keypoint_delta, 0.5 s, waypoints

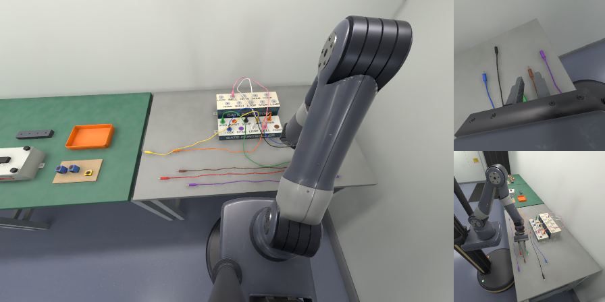R 385 646 340, 71 70 -3, -4 0 -100, 26. Base. Camera 740, 0 87 50, 100 0 0

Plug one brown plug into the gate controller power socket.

R514542487503492518513492518 B500500500
